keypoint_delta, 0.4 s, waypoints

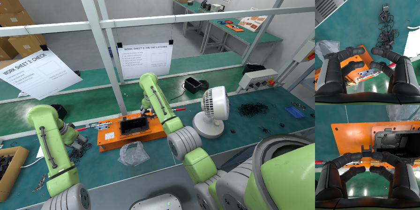R -39 614 461, 0 100 0, -97 0 -24, 16, tips 18 -17 131, 18 15 132, -18 12 130, -18 -12 130. L -402 609 263, 1 100 1, -96 0 29, 12, tips 18 14 130, 18 -13 130, -18 -14 130, -18 14 130. Base. Head -14 49. Camera 1543, 0 75 66, 100 0 0

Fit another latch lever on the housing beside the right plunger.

R448516527485499497514499504t500502499i500497498m500500500r500500500 L396513395506500503491500491t500500500i500500500m500500500r500500500 B500500500
